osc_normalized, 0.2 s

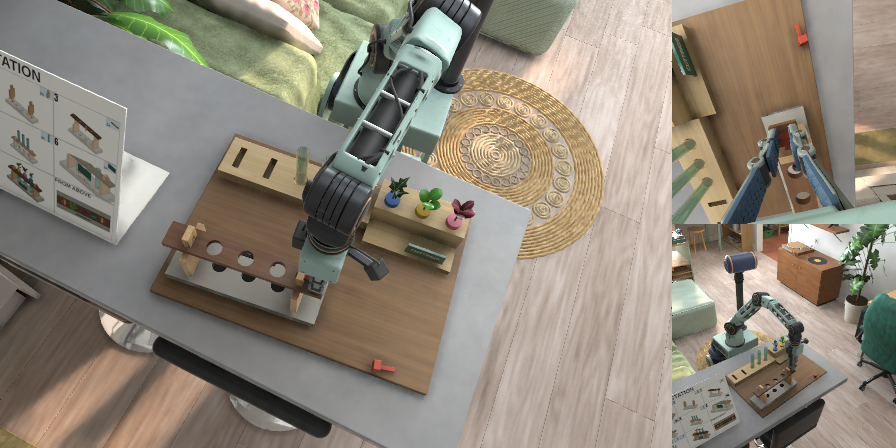R 590 31 149, 0 -1 -100, 100 3 0, 17. Base. Camera 893 77 974, -45 -6 -89, -34 94 10

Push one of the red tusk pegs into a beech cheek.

[0.000, -0.033, 0.000, 0.000, 0.000, 0.000, 1.00, 0.000, 0.000, 0.000]
